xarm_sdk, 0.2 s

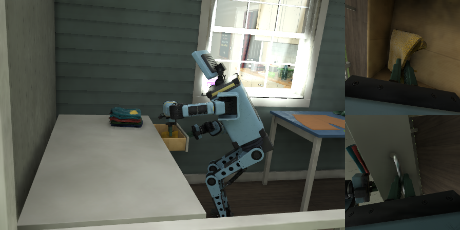R 364 6 709, 85 38 -38, -34 -16 -93, 10. L 463 136 750, -14 29 -95, 40 -86 -32, 9. Base. Camera 61 2409 1514, 17 -95 -26, -98 -19 8
right.set_servo_cartesian([364.1, 5.6, 709.2, -112.2, -0.2, -65.9])
right.set_gripper_position(75)
left.set_servo_cartesian([463.5, 136.1, 749.7, -161.1, 0.2, 25.1])
left.set_gripper_position(68)
base.move(0.0, 0.0, 0.0)

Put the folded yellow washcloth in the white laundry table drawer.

right.set_servo_cartesian([359.6, 4.0, 708.3, -112.5, 0.4, -65.9])
right.set_gripper_position(2)
left.set_servo_cartesian([468.6, 121.8, 739.3, -157.0, -0.1, 25.1])
left.set_gripper_position(37)
